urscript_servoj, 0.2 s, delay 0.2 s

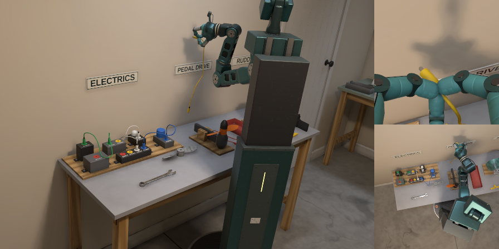R joints -19 59 138 38 -106 149, 511 230 1361, 78 37 -51, 4 -84 -55, 1, tips 0 -6 134, 9 5 137, -9 5 137. Torso joints 689. Base. Camera -1544 610 1773, 90 -16 -41, -14 -99 9
servoj([-0.3267, 1.0374, 2.4039, 0.6643, -1.8481, 2.5998])
rq_move(253)
set_thumb([0.000, -0.006, 0.134])
set_index([0.009, 0.005, 0.137])
set_middle([-0.009, 0.005, 0.137])
set_torso([0.689])
set_base([0.000, 0.000, 0.0000])

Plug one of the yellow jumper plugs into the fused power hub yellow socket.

servoj([-0.5225, 1.0938, 2.2440, 0.6002, -1.8242, 2.6894])
rq_move(255)
set_thumb([0.000, -0.005, 0.134])
set_index([0.000, 0.000, 0.131])
set_middle([0.000, 0.000, 0.131])
set_base([0.000, 0.000, -0.0001])
